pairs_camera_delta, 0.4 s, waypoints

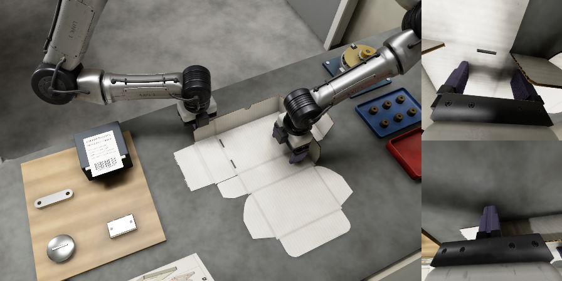R -39 -45 1013, -2 52 85, 91 -34 23, 0. L 216 13 996, -2 52 85, 41 78 -47, 83. Base. Camera 866, 2 -52 -85

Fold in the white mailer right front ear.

R: position x=-3 y=+1 z=-2 | L: position x=+0 y=+5 z=+8 rotation rx=+0.0 ry=-0.2 rz=+0.0 grip=+1 | base forward=+0 left=+0 turn_left=+0.0
